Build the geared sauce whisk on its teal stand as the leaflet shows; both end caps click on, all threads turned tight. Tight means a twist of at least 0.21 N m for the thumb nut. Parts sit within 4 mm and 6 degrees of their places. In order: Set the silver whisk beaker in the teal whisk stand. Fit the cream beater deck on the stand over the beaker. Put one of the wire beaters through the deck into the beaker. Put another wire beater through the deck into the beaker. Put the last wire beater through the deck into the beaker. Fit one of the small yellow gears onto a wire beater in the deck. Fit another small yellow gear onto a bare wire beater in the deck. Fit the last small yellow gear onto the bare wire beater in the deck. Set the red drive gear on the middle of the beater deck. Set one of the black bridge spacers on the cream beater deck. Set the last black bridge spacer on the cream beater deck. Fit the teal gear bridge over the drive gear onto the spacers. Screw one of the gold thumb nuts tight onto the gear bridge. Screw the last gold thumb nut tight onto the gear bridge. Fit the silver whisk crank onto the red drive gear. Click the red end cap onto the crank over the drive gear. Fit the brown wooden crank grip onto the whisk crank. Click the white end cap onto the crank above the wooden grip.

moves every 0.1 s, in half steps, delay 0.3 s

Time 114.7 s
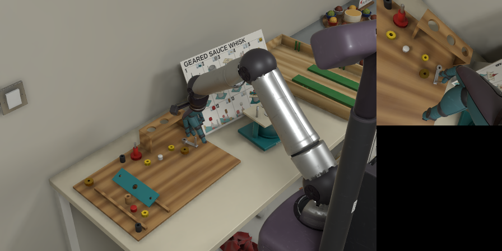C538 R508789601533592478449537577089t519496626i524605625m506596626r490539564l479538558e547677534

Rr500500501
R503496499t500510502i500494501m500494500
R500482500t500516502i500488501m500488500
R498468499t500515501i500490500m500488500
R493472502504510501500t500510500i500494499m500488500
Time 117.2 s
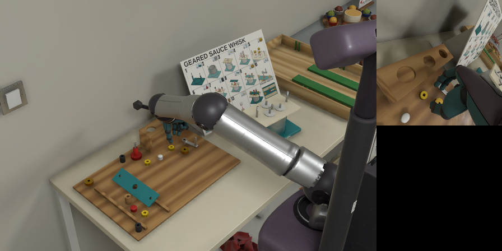C538 R485794606501600497544502590034t515523624i524571626m506571625r491540566l479539559e514702514

R501512503
hold
hold
hold
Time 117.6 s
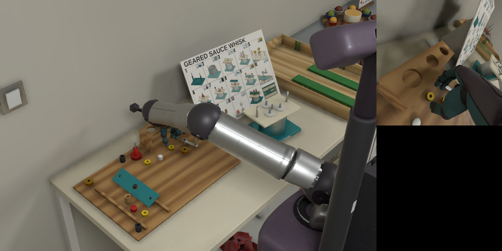C538 R482799607500600500551500586034t515523624i524571626m506571625r491540566l479539559e512707514

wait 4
R504512501499500502500
R503528503
R503538503
R502536501
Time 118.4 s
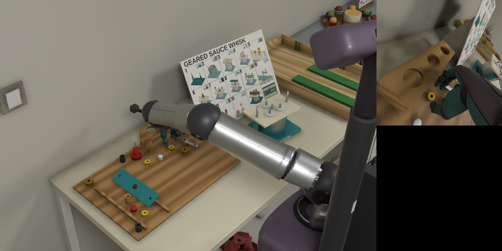C538 R483799607500600500551500586034t515523624i524571626m506571625r491540566l479539559e512707514

R504524499
hold
hold
hold
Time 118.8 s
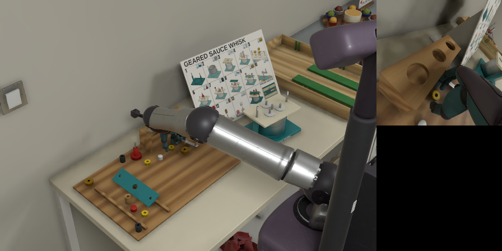C538 R483806607500600500551500586034t515523624i524571626m506571625r491540566l479539559e511710515

Rt500504501i500494500m500495500
hold
Rt500505500i500493500m500495500
Rt500506500i500493500m500495500
Rt500506500i500493500m500495500
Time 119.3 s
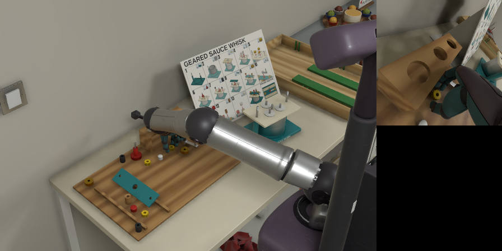C538 R483807607500600500551500586029t515524625i524568626m506569626r491540566l479539559e511711516

Rt500505500i500493500m500495500
Rt500506500i500493500m500495500
Rt500501499i500499499
Rt501509497i499495498m500497498
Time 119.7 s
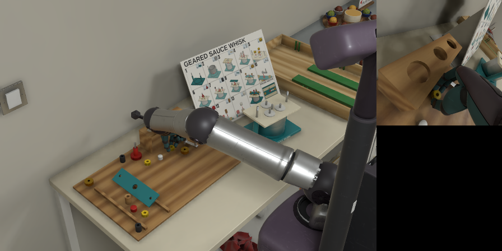C538 R483807607500600500551500586016t515530625i524560626m506563626r491540566l479539559e511711515

Rt501516495i498493497m500495497r500500497l500500497
R502496501t502518495i498492497m500494497l501500497
R502482501t501514496m500495497r500500497
R506462502m500494497r500500497l501501498
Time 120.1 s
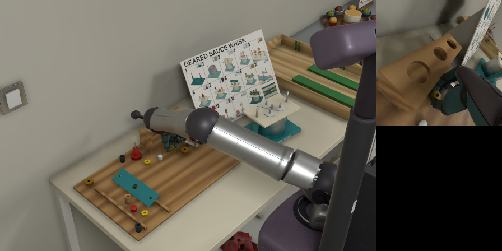C538 R483807607500600500551500586013t515531625i524558626m506561626r491540566l479539559e511711515

R519438506l500500498
R538424513t502513496r500500497l500500498
R570428525500498500500r499500497l500500498
R598442536500496500500
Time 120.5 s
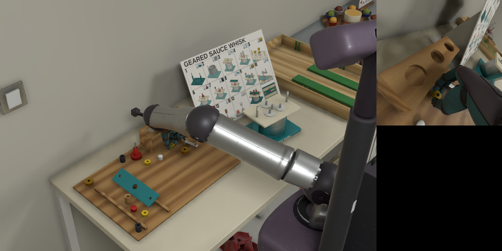C538 R483803608500600500551500586012t515532625i524558626m506561625r491540561l479540556e511709515

R614456544500494500500i499493498r500501498l500501498
R620462546500494500500
R620464544500494500500t502515495i498492497l500501498
R620464544500494500500m499493497r499501499
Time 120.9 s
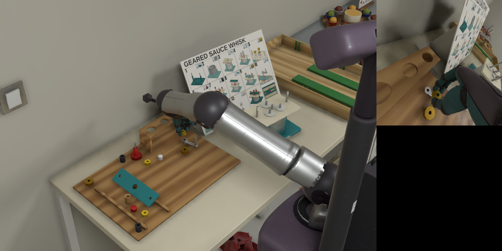C538 R496791612500600500549500587012t515532625i524558626m506561625r490540559l479540553e516698515

R620466544t502514496m499494498l500501499
R620466546500496500500m500493498r500501499
R620466546500496500500t502515495m500493497r500502499
R620464544500494500500
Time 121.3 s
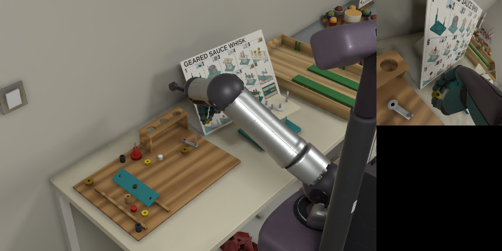C538 R521783621500600500546500589012t515532624i524558626m506561625r490541557l478541551e528685522

R620464544500494500500
R620464546500494500500
R620466546500496500500
R616466543500496500500
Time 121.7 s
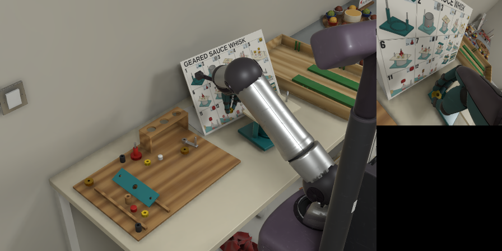C538 R540778629500600500543501590012t515532624i524558626m506561625r490543556l478542551e537680527

R607468540500496500500
R592474533502496501500
R564496523
R536514512
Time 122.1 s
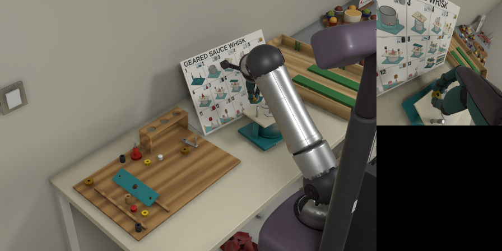C538 R562772637500600499540501592012t515532624i524558626m506561625r490543556l478542551e551674534

R515518505500498500500
R506510500
hold
hold
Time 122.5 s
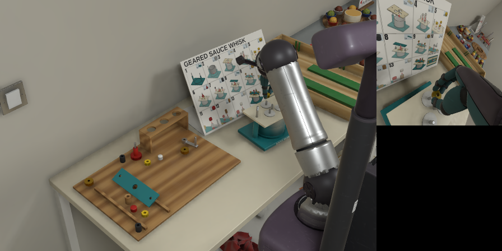C538 R573772641499600500539500592012t515532624i524558626m506561625r490543556l478542551e560673538

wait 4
R499498496
hold
hold
hold
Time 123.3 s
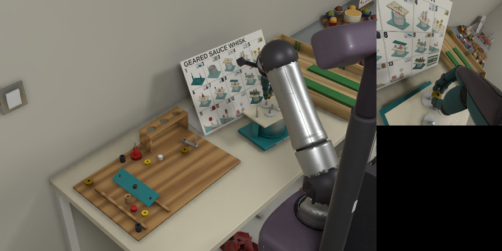C538 R573772641500600500538501592012t515532624i524558626m506561625r490543556l478542551e560674539

hold
R501502498
R501506498
R499508497
R499508497
R499508497
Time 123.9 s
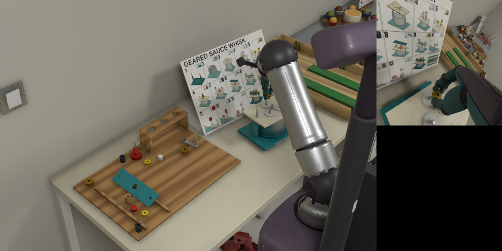C538 R573773641499600500538501592012t515532624i524558626m506561625r490543556l478542551e560674539

R501508496
R501508496
R501510498
R501510498
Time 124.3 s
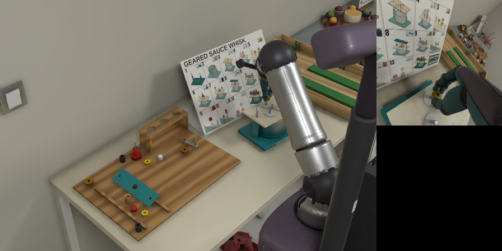C538 R573774640500600500538501592012t515532624i524558626m506561625r490543556l478542551e559675540

R501510498
R501510498
R501512498
R501512498
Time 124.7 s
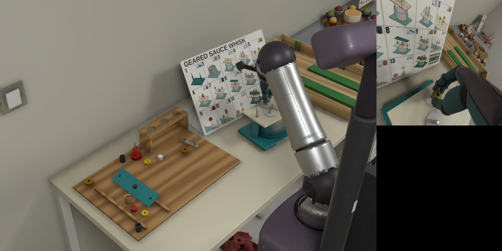C538 R573776640500600500538501592012t515532624i524558626m506561625r490543556l478542551e559676540

R501512498
R501510498
R501510498
hold
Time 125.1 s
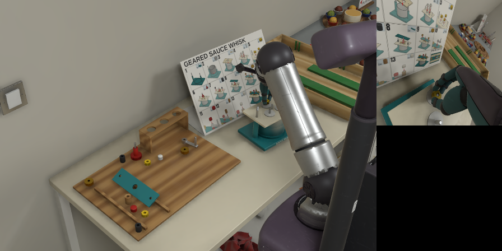C538 R573779640500600500538501592012t515532624i524558626m506561625r490543556l478542551e559677541

hold
hold
hold
hold
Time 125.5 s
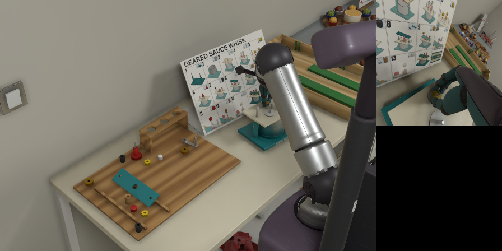C538 R573781640500600500538501592012t515532624i524558626m506561625r490543556l478542551e558678542

Rt501511497i499493498m500495498
R501498498t500504499i500498499m500498499
Rt500499500i500501500m500501500
R501494498t500497500i499503500m500503500
R501478498t500495500i500505500m500505500
R499458496t500491500i500513500m500510500r500500503l500498504
R492432493t500494500i500510500m500507500r500499504l500499503
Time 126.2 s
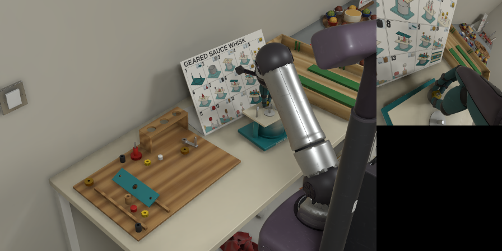C538 R573781640500600500538501592014t515531624i524559626m506562625r490543556l478542551e558678542

R477418486t500497500i500506500m500503500r500498507l501498505
R446424472l500500503
R416446455i500499500r500500503l500500503
R394480446r500500502l500500502
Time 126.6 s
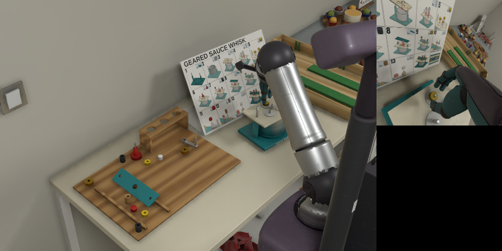C538 R572774640499600500538501592032t515523625i524570626m506570625r490542559l478540554e559674539

R387504441r500500502e446500453
R385518441500498500500l501500501e444506458
R387524441r500499501l501500501
R387524441
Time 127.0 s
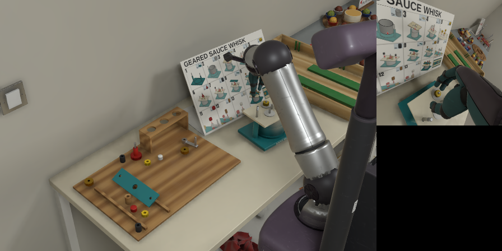C538 R559764634499600500538500592032t515523624i524570626m506570625r490541564l478540557e553669529

R387524442
R387522442l500499501
R387524442
R386524443500498500500
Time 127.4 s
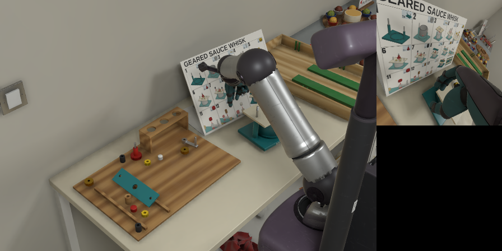C538 R534768622499600500537500593032t515523624i524570626m506570625r490540566l479540559e539672519

R387524442
R387522442
R389522442
R388524444
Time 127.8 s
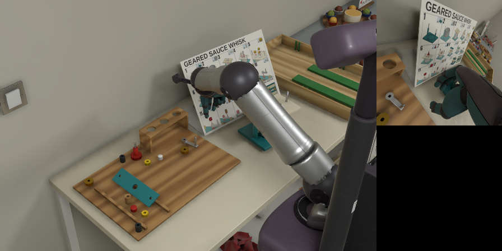C538 R515772613500600500537500593032t515523624i524570626m506570625r490540566l479539560e531676513

R388524444499498502500
R386524443
R389526442
R394538446500498500500
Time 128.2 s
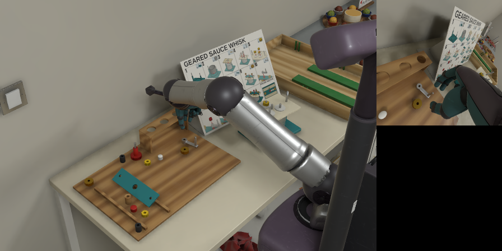C538 R494777603500600500537500593032t515523624i524570626m506570625r490540566l479539560e523683507

R405552450
R428568462
R455574477
R480566489
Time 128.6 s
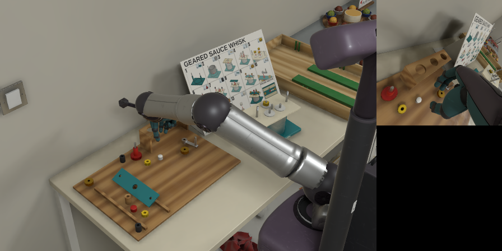C538 R472782593500600500536500593032t515523624i524570626m506570625r490540566l479539560e515692503

R493548496
R501526498
R502512501
hold
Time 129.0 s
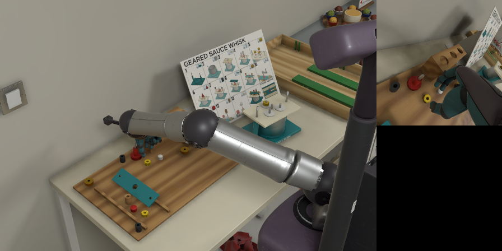C538 R462795588500600500535500594032t515523624i524570626m506570625r490540566l479539560e509704503

hold
hold
hold
hold
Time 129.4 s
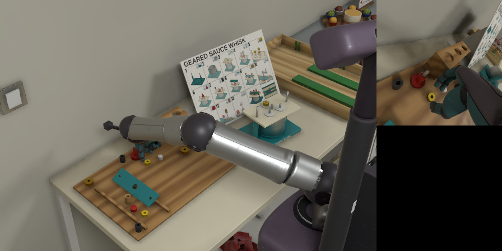C538 R461799588500600500535500594032t515523624i524570626m506570625r490540566l479539560e508706503

R504496501
R506496502
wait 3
R503514499t500499500i500501500m500501501
R503530499
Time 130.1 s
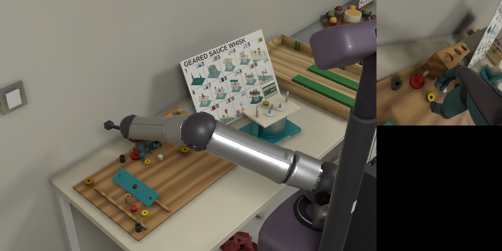C538 R462799588500600500535500594032t515523624i524570626m506570625r490540566l479539560e509706503

R503542499m500501500
R503540499500500500500
R504526499
hold
hold
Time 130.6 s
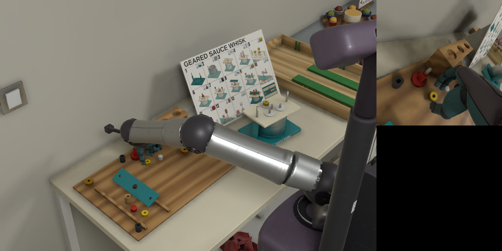C538 R462804588500600500535500594034t515522624i524571626m506571625r490540566l479539560e507710504

hold
R502498501
Rt500506500i500494500m500495500
hold
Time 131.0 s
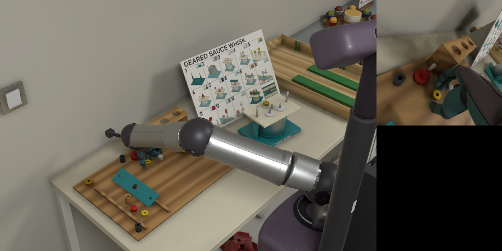C538 R462807588500600500535500594034t515522624i524571626m506571625r490540566l479539560e507711504

Rt500505500i500493500m500495500
Rt500505500i500493500m500495500
Rt500504500i500493500m500495500
Rt500504500i500493500m500495500
Rt500505500i500493499m500495500
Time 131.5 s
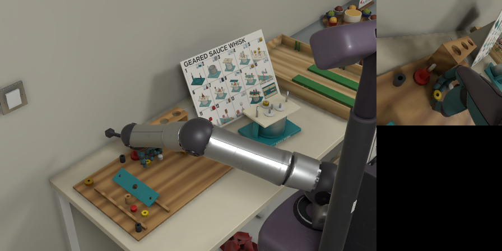C538 R462807588500600500535500594022t515528624i524564626m506566625r490540566l479539560e507711504

Rt500500499i499499499m500495500
Rt501507498i499496499m500498499l500500499
Rt502515495i498493497m500496497r500500497l501501498
R503496499l501500497
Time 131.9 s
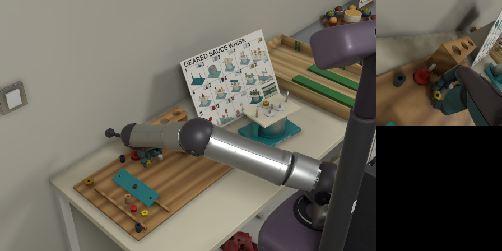C538 R462807588500600500535500594014t515530625i525557626m506561626r490540566l479539560e507711504

R503480499r500500497l501501497
R503460499t501512497m500495498r500500497
R502432501t501512497m500494498r500500497l500500498
R504412501t501513497r500500497l500500498
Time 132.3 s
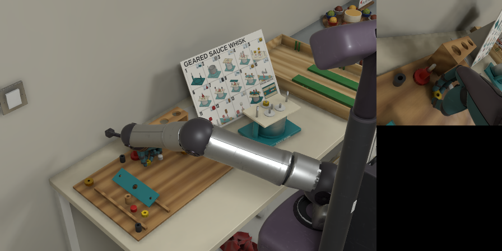C538 R462807588500600500535500594012t515532624i524557626m506561625r490540563l479539557e507711504

R508392503t502513496r500500497l500500498
R515382505r500501497l500501498
R534382513m500494497l500501498
R554390522l500501498
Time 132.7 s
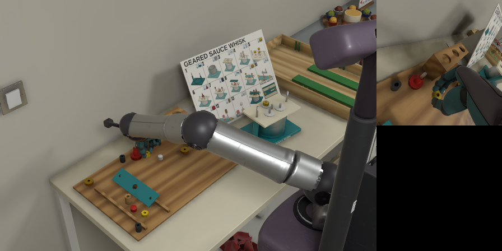C538 R462794588500600500535500594012t514532624i524557625m506561625r490540560l479540554e509704503

R582414531500496500500r500501499
R601440540500492500500
R614466544500490500500
R619482548500490500500t502515495i498492497m499493497r499501499l500501499
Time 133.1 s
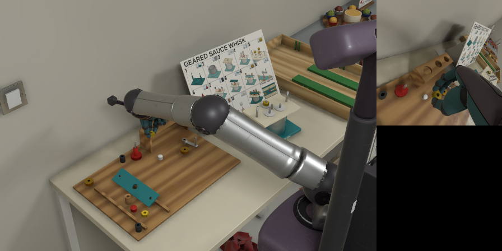C538 R470772591500600500534500594012t515532624i524557625m506561625r490541557l478541552e517687501

R621492548500490500500t502517495i498491497m499492497
R623494549501490498500r499501499
R622496546500490500500r500501500
R622496546500492500500
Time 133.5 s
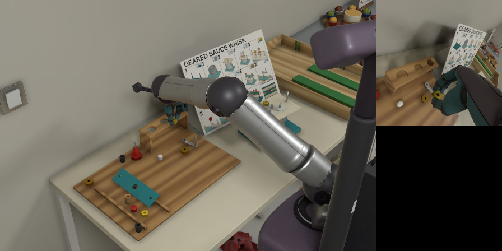C538 R489767598499600500529500596012t515532624i524557625m506561625r490542556l478542551e525678502

R622496546500492500500
R622494546500492500500
R622494546500492500500
R621494548500492500500
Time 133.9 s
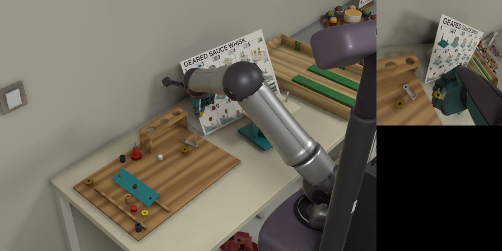C538 R511767607500600500523500597012t515532624i524557626m506561625r490543556l478542551e534671507

R619496548500492500500
R619496548500492500500
R622496546500492500500
R622494546502492501500
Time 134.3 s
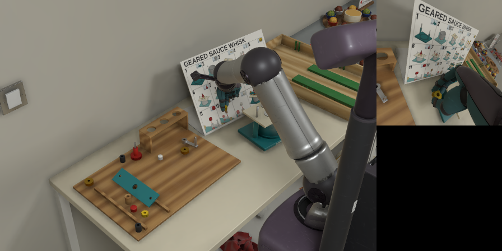C538 R533766615500600499518500598012t515532624i524557626m506561625r490543556l478542551e545666515

R622494546502490501500
R620494546502490501500
R620494546500492500500
R616498545500492500500
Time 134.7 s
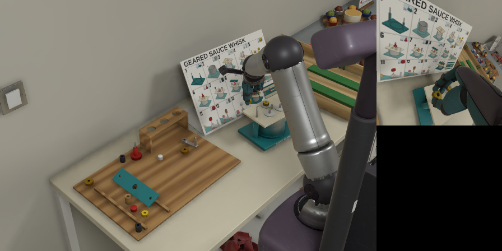C538 R555765624500600500513500599012t515532624i524557626m506561625r490543556l478542551e560663523

R601510538500494500500
R581524529500494500500
R549534516
R525538508
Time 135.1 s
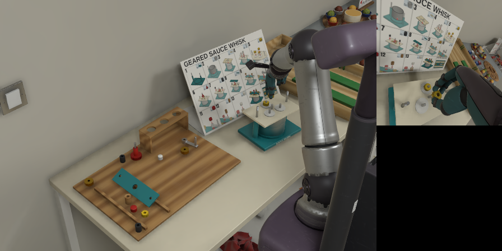C538 R579765633500600500506500600012t515532624i524557626m506561625r490543556l478542551e581663533

R508526501
R501512498502500501500
hold
hold
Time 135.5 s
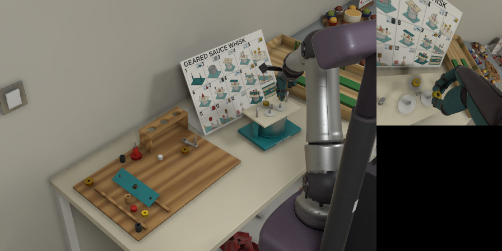C538 R586771636500600499505501600012t515532624i524557626m506561625r490543556l478542551e586666537

hold
hold
hold
R499498496
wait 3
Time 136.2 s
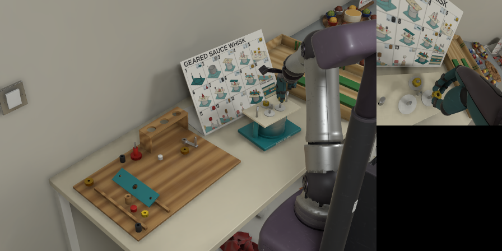C538 R586772635500600500505500600012t515532624i524557626m506561625r490543556l478542551e587666538

R499500497
R499502497
R499506497
R499508497
R499510497497500501500
R499508497
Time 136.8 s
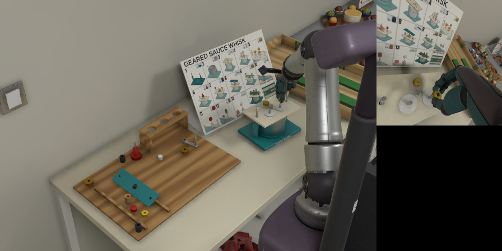C538 R585773635500600500505500600012t515532624i524557626m506561625r490543556l478542551e586666538

R499508497
R499508497
R501510498
R501510498
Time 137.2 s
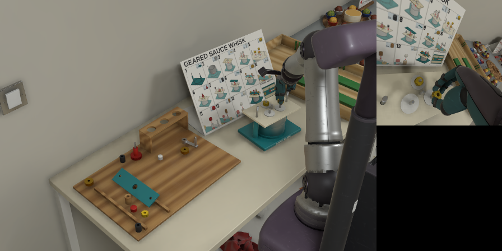C538 R585774635500600499505501600012t515532624i524557626m506561625r490543556l478542551e587667539

R501512498
R501512498
R501512498
R501510498
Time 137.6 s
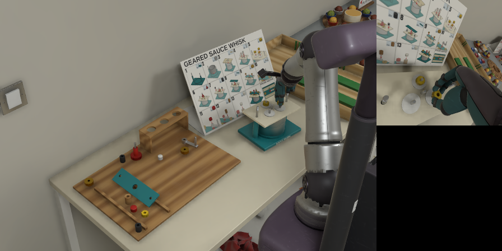C538 R585776635499600499505501600012t515532624i524557626m506561625r490543556l478542551e586668540

R501510496
R501510496
R501510496
R501506498
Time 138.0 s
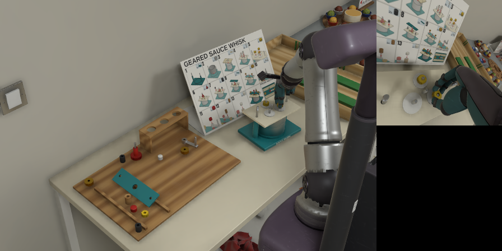C538 R585779635499600499505501600012t515532624i524557626m506561625r490543556l478542551e586669541

hold
hold
Rt500509498i499496499m500496499
R501500498t500501500i500501500m500500501
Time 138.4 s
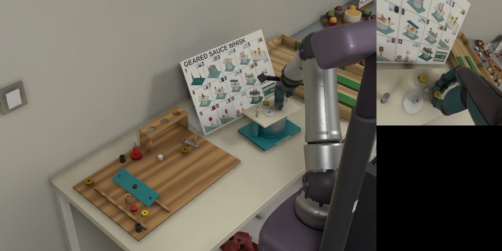C538 R585781635499600499505501600012t515532624i524557626m506561625r490543556l478542551e586670542

R501498498t500498500i500502500m500502500
R499494497t500496500i500504500m500504500
R499480497t500491499i501513499m500510499r500499502l500499501
R499460496i500512500r500499504l501497503
R495432490t501496500i499508500m500505500l500499504
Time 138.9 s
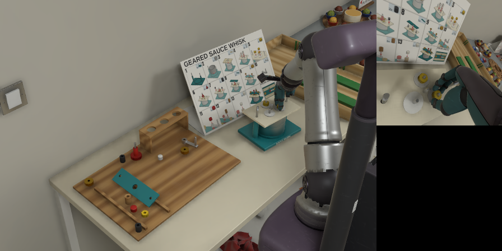C538 R585780635500600499505501600016t514530625i524559626m506562625r490543556l478542551e586670542

R485412482i499502500r500499506l500499503
R460412462r500499505l501499505
R438428439t500501500i500499500m501499500r500499505
R420464423500494500500r500500502l501500504
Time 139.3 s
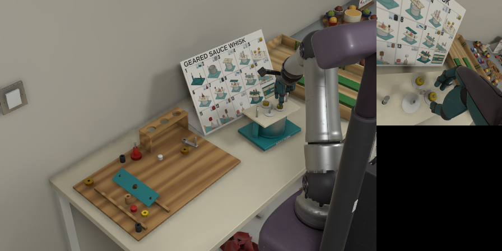C538 R584772634499600499505501600034t515522624i524571625m506571625r490542560l478540554e586667539

R411494414500488500500r500500501
R409516413500486500500r500500501
R407524410500488500500
R407528410500490500500
